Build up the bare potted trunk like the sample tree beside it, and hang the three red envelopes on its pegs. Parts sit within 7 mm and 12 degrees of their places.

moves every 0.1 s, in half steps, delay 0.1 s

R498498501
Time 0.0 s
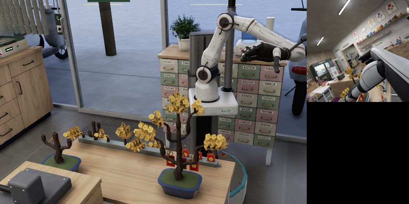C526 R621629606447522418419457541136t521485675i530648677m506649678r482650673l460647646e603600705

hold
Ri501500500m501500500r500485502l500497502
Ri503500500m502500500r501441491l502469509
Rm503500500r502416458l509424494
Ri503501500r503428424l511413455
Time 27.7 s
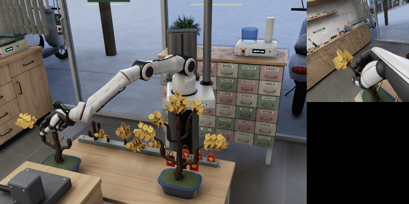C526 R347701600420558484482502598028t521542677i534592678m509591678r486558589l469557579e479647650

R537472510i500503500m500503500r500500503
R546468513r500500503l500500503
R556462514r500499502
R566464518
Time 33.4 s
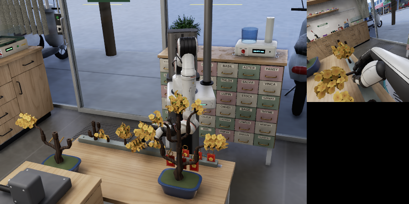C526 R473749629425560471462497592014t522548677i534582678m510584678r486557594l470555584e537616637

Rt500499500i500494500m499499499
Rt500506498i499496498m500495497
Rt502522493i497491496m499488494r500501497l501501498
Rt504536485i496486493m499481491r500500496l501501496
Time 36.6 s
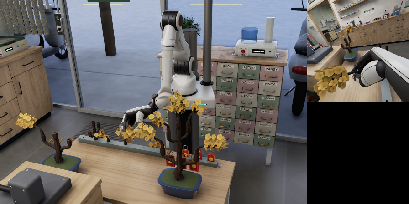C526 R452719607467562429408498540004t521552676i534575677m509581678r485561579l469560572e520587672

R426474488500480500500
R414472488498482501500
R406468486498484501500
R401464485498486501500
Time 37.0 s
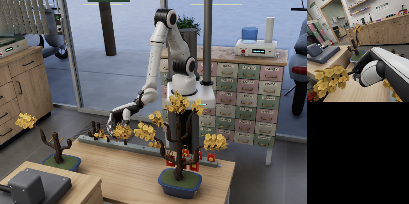C526 R439715603478563425404498526004t521552676i534575677m509581678r485561579l469560572e512586679

R401462485498488501500
R402460486498488504500
R403458485498488504500
R413464486499488503500
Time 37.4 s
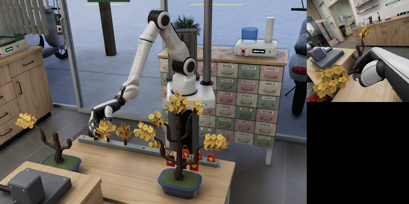C526 R415706599487561422401497514004t521552676i534575677m509581678r485561579l469560572e504588683

R419464487499488503500
R431470492501488502500
R442474494501488502500
R452478495499488503500
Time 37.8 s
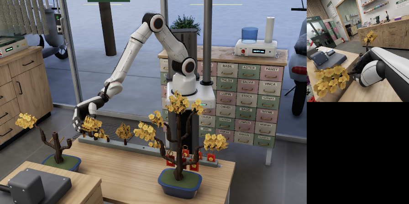C526 R398700596495562421400496503004t521552676i534575677m509581678r485561579l469560572e496592685

R459480495499486503500
R462482496501484502500
R467484497501484502500
R467482497501480502500
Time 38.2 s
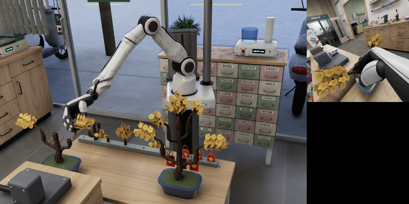C526 R389696594504562422400495492004t521552676i534575677m509581678r485561579l469560572e490596686

R469482496501478502500
R469484496500476500500
R471486492500474500500
R478488495502480499500
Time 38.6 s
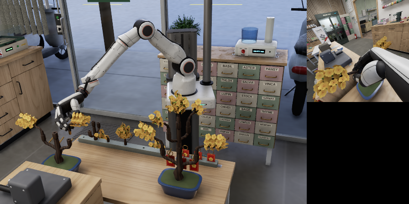C526 R384694593514563424403495477004t521552676i534575677m509581678r485561579l469560572e482602687

R486492497502486499500
Rt503534485i496486494
R500496500t502527490i497490496m499482492
Rt501525491i497491496m499483492
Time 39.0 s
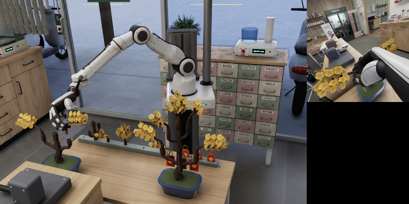C526 R379692593526564428407497463004t521552676i534575677m509581678r485561579l469560572e477607687

hold
R501498502
hold
hold
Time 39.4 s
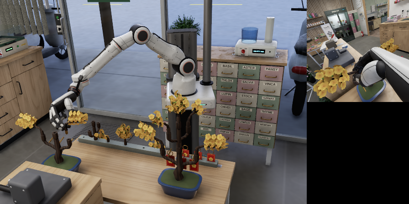C526 R380692592526564428407496464005t521552676i533575677m509582679r485561579l469560572e477607687

R504496502
hold
R503496501500498500500
R503498501
hold
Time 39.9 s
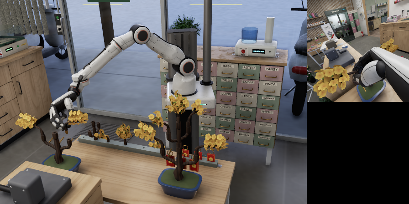C526 R380692593526564428407496463005t521552676i533575677m509582679r485561579l469560572e477607687

hold
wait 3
R510500482501500502500
R518504465505500504500
R520512464t502528489i498490496m498482490
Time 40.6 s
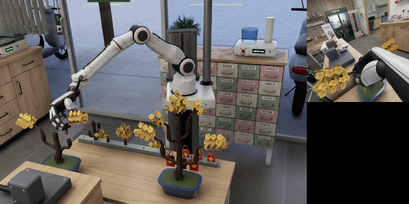C526 R380692591526564428407496463005t521552676i533575677m509582679r485561579l469560572e477607686

R514516477502500503500t501526490i498491496m498483491
R508520490501500502500
R503516498
R503508501
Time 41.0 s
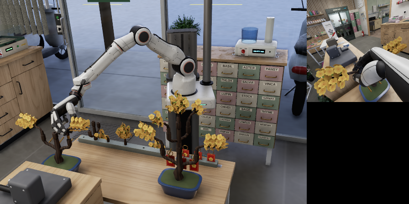C526 R383695586525567430407495463005t521552676i534575677m508581678r485561579l469560572e478608683

hold
hold
hold
hold
R501508502t500513496i499495498m500491496
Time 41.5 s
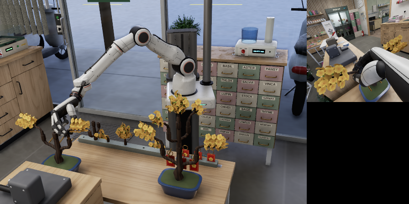C526 R383697585525567430407495463005t521552676i534575677m508581678r485561579l469560572e477608683

R501520502t500499500i500499500m500499500
R503520501i500501500m500501500
R503510501t500499500i500502500m500502500
R504504502t500499500i500503500m500502500
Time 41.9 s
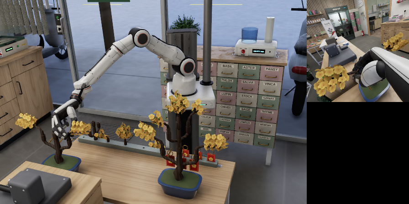C526 R383701585525567430407495463009t521550676i534577677m508583679r485561579l469560572e476610682

Rt500498500i500503500m500503500
R501498502t500492500i500510500m500507499r500498505l501498505
Ri500510500m501506499l500498504
Rt500496500i500508501m501504500r500497510l501497508
